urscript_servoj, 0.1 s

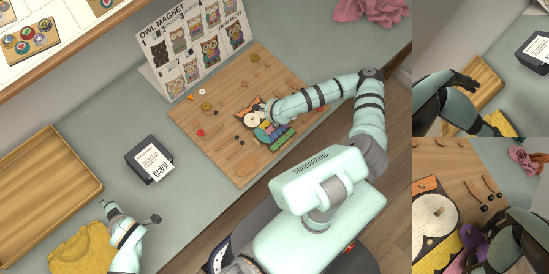R joints 44 68 -58 129 106 -141 -158, 354 -302 23, -8 13 -99, 16 -98 -15, 26, tips 13 13 90, 13 66 91, 6 37 62. L joints 1 99 17 135 98 -79 75, 401 334 230, -1 0 -100, -100 0 1, 81, tips 13 10 103, 18 -89 104, 3 -90 105. Torso joints 232. Base. Camera 76 344 1431, 27 -27 -93, -67 -74 2
servoj([0.7742, 1.1829, -1.0089, 2.2529, 1.8584, -2.4615, -2.7638]) # right
rq_move(173) # right
set_thumb([0.013, 0.013, 0.090]) # right
set_index([0.013, 0.066, 0.091]) # right
set_middle([0.006, 0.037, 0.062]) # right
servoj([0.0195, 1.7247, 0.3013, 2.3506, 1.7023, -1.3798, 1.3129]) # left
rq_move(0) # left
set_thumb([0.013, 0.010, 0.103]) # left
set_index([0.018, -0.089, 0.104]) # left
set_middle([0.003, -0.090, 0.105]) # left
set_torso([0.232])
set_base([0.000, 0.000, 0.0000])

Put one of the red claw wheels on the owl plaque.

servoj([0.7801, 1.1903, -1.0089, 2.2587, 1.8678, -2.4621, -2.7615]) # right
rq_move(172) # right
set_index([0.013, 0.066, 0.092]) # right
set_base([0.000, 0.000, -0.0003])
